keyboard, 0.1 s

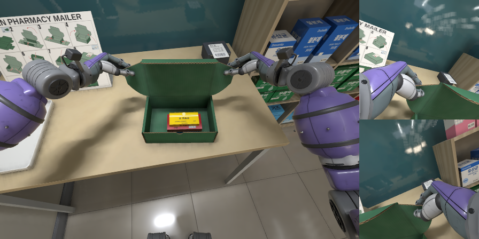R 160 343 425, -80 56 23, 28 1 96, 0, tips 15 38 124, 23 51 125, 4 53 125, -12 55 122. L -161 343 420, 79 56 24, 29 -1 -96, 0, tips 15 -40 124, 20 -52 125, 3 -54 126, -13 -56 121. Base. Head 0 56. Camera 541, 0 83 56, 100 0 0

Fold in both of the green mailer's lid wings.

R> a1 s4 e2 L> d1 s4 q2
